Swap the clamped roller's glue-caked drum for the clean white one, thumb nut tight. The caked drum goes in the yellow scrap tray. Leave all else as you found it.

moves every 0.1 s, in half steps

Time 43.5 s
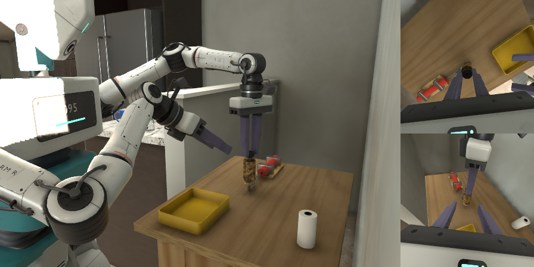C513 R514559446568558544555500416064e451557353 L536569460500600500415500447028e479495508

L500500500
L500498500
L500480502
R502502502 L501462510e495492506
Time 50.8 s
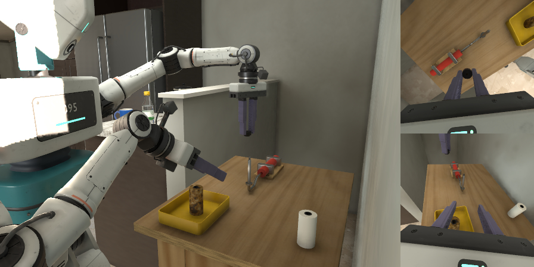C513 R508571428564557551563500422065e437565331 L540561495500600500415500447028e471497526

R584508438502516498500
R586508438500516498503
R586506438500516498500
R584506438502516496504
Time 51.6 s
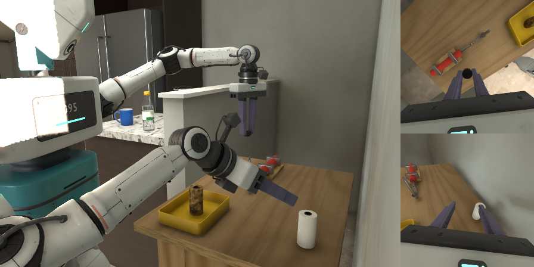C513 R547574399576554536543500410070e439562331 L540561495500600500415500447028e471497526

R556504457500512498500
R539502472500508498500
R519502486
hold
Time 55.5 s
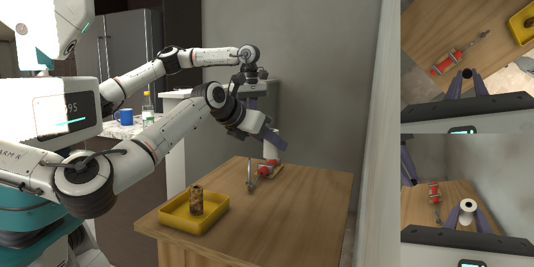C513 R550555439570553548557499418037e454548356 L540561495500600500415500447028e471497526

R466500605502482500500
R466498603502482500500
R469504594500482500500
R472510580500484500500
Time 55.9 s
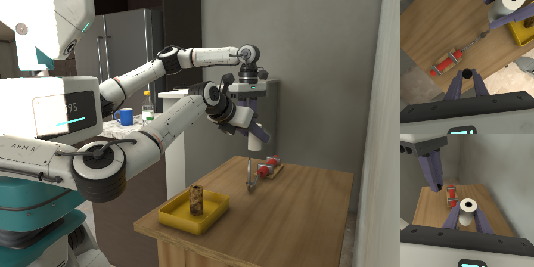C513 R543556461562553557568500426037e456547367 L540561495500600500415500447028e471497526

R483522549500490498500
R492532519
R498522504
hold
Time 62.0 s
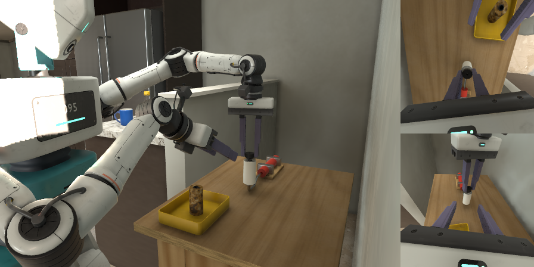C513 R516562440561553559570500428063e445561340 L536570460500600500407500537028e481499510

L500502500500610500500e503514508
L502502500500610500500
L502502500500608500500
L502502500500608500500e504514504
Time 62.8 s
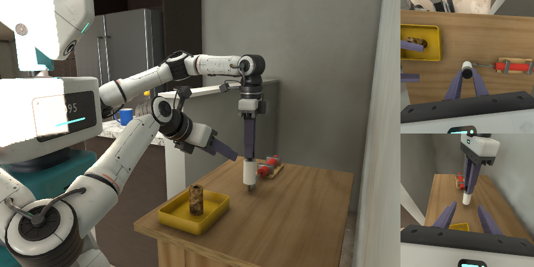C513 R516562440561553559570500428063e445561340 L536571460500600500542500591028e481502511

L502502498500608500500e500496498
L502502498500610500500
L502502498500610500500
L500504498500608500500
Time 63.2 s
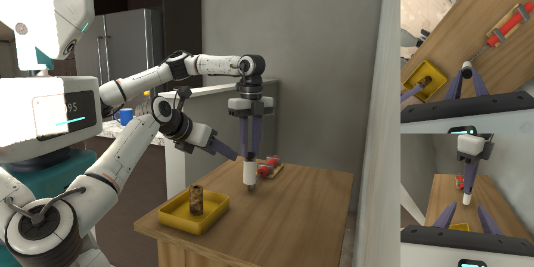C513 R516562440561553559570500428063e445561340 L536571460500600500595500531028e481502511

L500504498500608500500
L500504498500608500500
L500504498500608500500e498496498
L500504498500608502500
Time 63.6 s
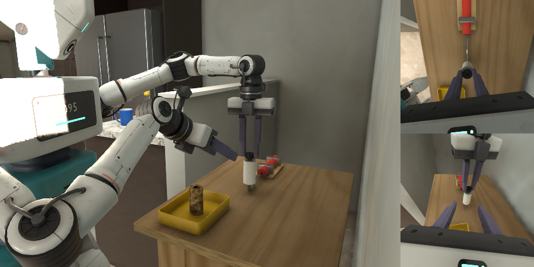C513 R516562440561553559570500428063e445561340 L536571460500600500592500462028e481502511

L500504498500610502500
L500504498500610500500
L498504498500608500500e500496500
L498504498500608500500
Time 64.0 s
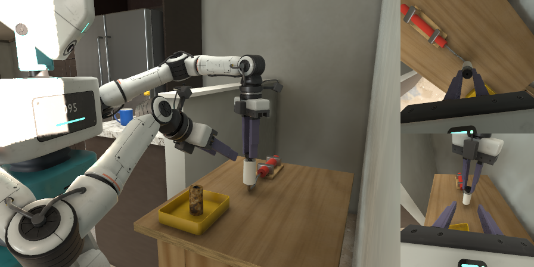C513 R516562440561553559570500428063e445561340 L536571460500600500526500403028e481502512

L498504498500608502500
L498504500500604502510
L498504500500576500500
L500504500500542500500
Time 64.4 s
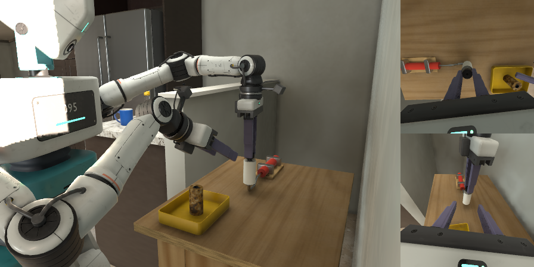C513 R516562440561553559570500428063e445561340 L536571460500600500456500410028e481503512

L500504500500518502500
hold
hold
hold
hold
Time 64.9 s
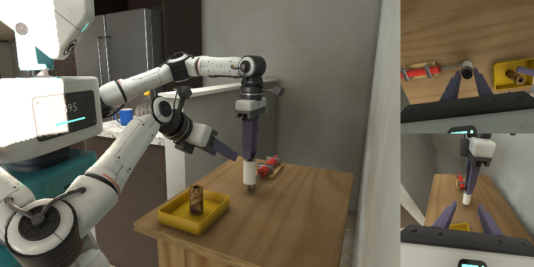C513 R516562440561553559570500428063e445561340 L536571460499600500449500414038e482503512

hold
L500498500500454498500
L500498500500410498500e498494500
L498500500500394500500
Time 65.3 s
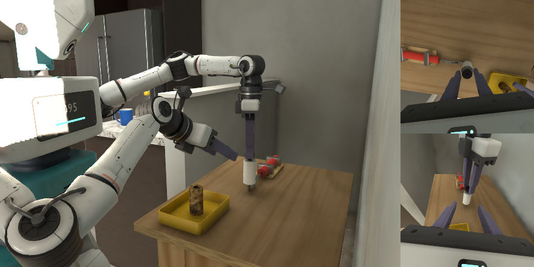C513 R516562440561553559570500428063e445561340 L536571460500600500489500401038e481502512

L500502500500392502500
L500500500500392500500
L500498500500392500500e496490498
L498500500500392500500
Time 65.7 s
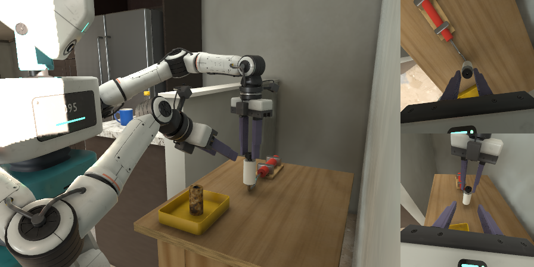C513 R516562440561553559570500428063e445561340 L536571460500600500565500424038e481500510

L500500500500392500500
L500500500500392500500e496488496
L500500500500392500500
L500500500500392500500
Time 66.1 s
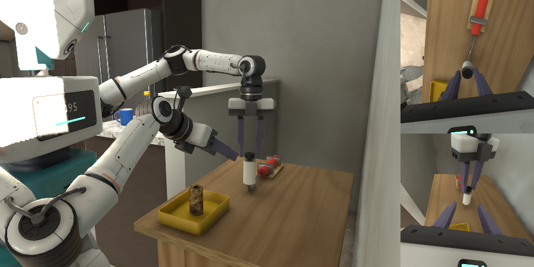C513 R516562440561553559570500428063e445561340 L536571460500600500600500495038e480497509

L500500500500392500500
L500500500500392500500e496494498
L500500500500392498500
L500502502500392500500e498498502
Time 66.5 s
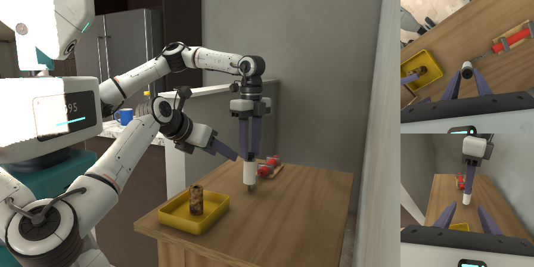C513 R516562440561553559570500428063e445561340 L536571460500600500572500569038e479494508

L500500500500392500500e500502502
L500500500500392500500e500502502
L500500500500392500500e500500500
L500500500500392500500e500500500
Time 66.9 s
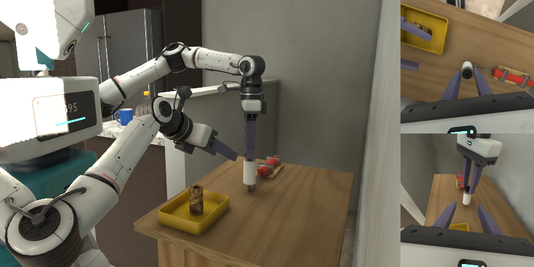C513 R516562440561553559570500428063e445561340 L536571460500600500510500600038e479495508

L500500500500392500500e500500500
L500500500500392500500e500500500
L500500500500392500500e500500500
L500500502500392500500e500500500
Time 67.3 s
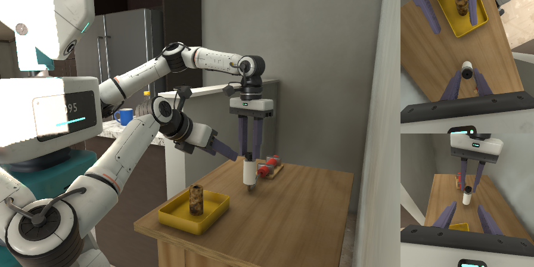C513 R516562440561553559570500428063e445561340 L536571460500600500427500568038e479495508

L500500502500392500500e500498500
L498500500500392500500e502500500
L498500500500392500500e502500498
L500500500500392500500e500500498
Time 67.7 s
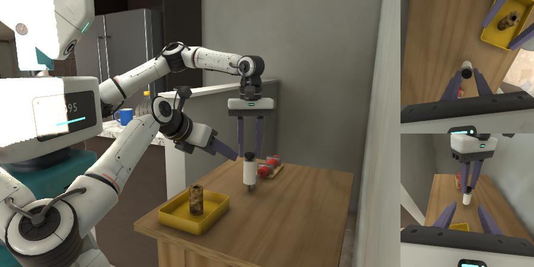C513 R516562440561553559570500428063e445561340 L536571460500600500400500494038e479494508

L500500500500398500462e500500498
L500500500500426500500
L500500500500466502500
L500498498500528502500e506512505
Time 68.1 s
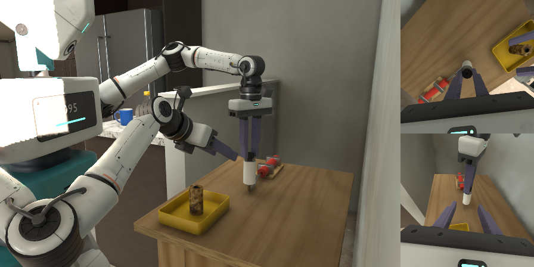C513 R516562440561553559570500428063e445561340 L536571461500600500411500455029e478494508

L498500498500580500500
L498500498500604500500
L498500498500610500500
L498500498500612502500e505518509
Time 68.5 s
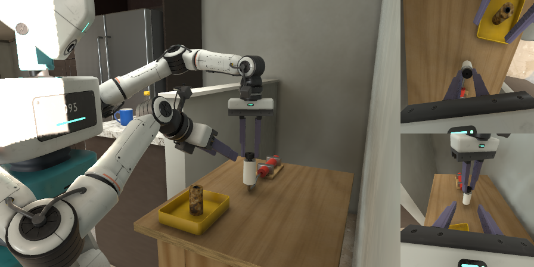C513 R516562440561553559570500428063e445561340 L536571461500600500404500528029e479497509

L498500498500610502500
L496500498500610500500
L496500500500610500500e503516508
L496500500500610502500
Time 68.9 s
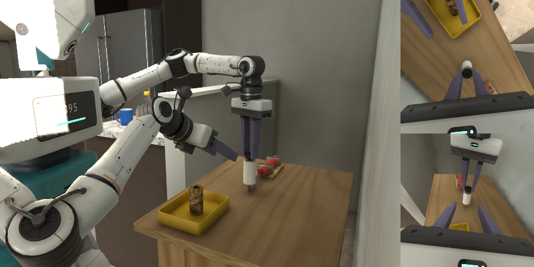C513 R516563440561553559570500428063e445561340 L537571460501600500446500584029e480500511

L496500500500610502500
L496500500500610502500e506514505
L494500499500610502500
L494500501500610502500
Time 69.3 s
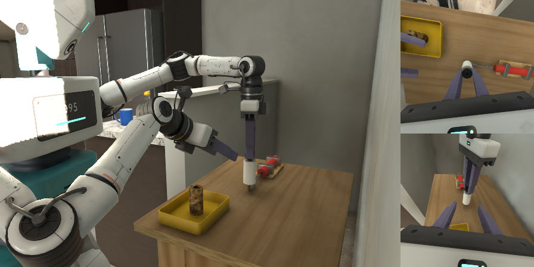C513 R516562440561553559570500428063e445561340 L537571460501600500524500597029e481503512

L496500502502610502500
L496500502502610502500
L496500504502610500500e496492500
L496500504502610500500
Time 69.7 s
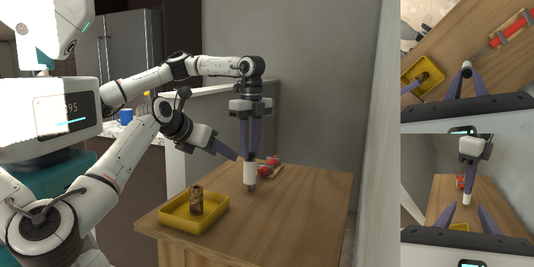C513 R516562440561553559570500428063e445561340 L536571460500600499592500540029e481503512

L496500504502610500500
L498500504502610500500
L498500504502610500500e498494498
L498500504502610500500
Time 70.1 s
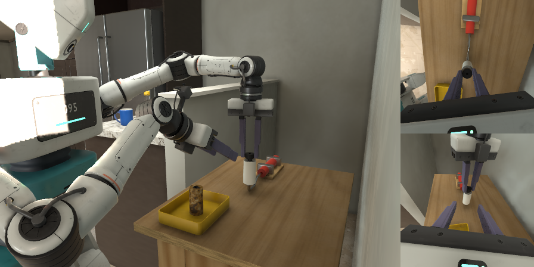C513 R516562440561553559570500428063e445561340 L536571460500600500592500460029e481502512

L498500504502610500500
L500500504500610500500
L500500504500608500500
L500500504500608500500
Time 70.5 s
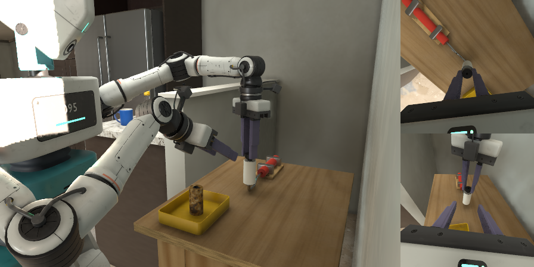C513 R516562440561553559570500428063e445561340 L536571460500600500543500410029e481503512

R500500500 L500500502500608500500
L500500502500608500500
L500500502500602500510
L500500500500574500500
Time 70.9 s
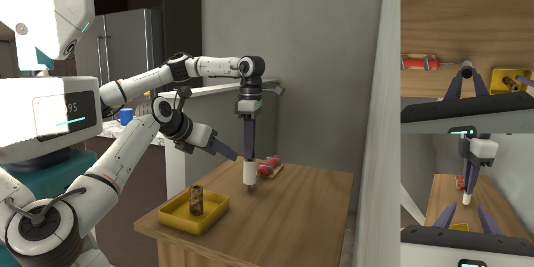C513 R516562440561553559570500428063e445561340 L536571460500600500459500409029e482504512

L500500500500542500500
L500500500500518500500
hold
hold
L500500500500500500500
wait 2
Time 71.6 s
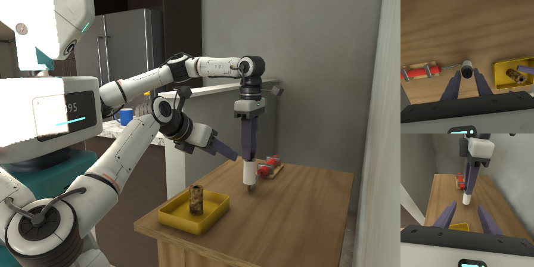C513 R516562440561553559570500428063e445561340 L536571460500600500448500415039e482504512

L500500500500454500500e500500500
L500500500500410500500
L500500500500394500500
L500498498500392500500e498492498
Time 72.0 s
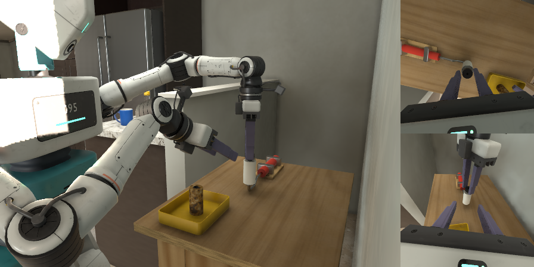C513 R516562440561553559570500428063e445561340 L536571460500600500498500400039e481503512

L500500500500392500500
L500502500500392500500
L500500500500392500500
L500498500500392500500e496490496
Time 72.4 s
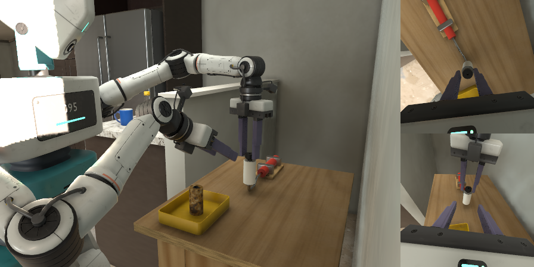C513 R516562440561553559570500428063e445561340 L536572460500600500564500423039e481500511

L500500500500392500500
L500500500500392500500
L500500500500392500500e496488496
L500500500500392500500
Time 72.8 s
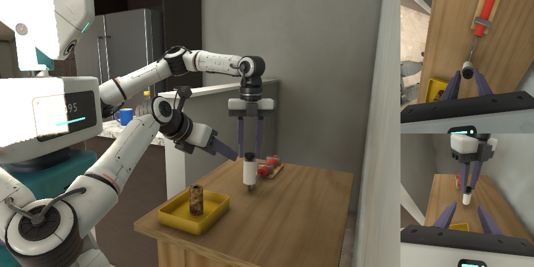C513 R516562440561553559570500428063e445561340 L536571460500600500600500494039e480498510

L500500500500392500500
L500500500500392500500e495486493
L500500500500392498500
L500500500500392500500e498494496
